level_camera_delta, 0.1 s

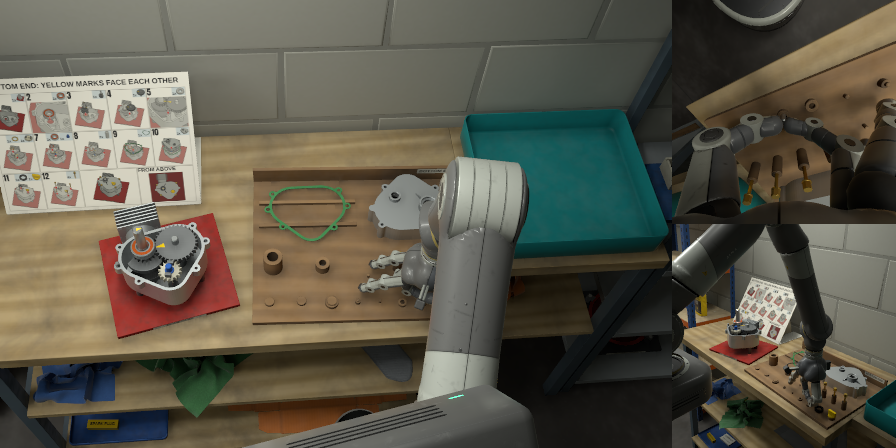R 241 1408 737, 0 100 0, -92 0 38, 0, tips 0 -14 158, 30 119 161, 0 10 160, -30 119 161. Base. Camera 1441, 4 84 54, 100 -4 0

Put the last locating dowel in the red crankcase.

R500496500500500500499t500505497i500492506m500493496r500492506
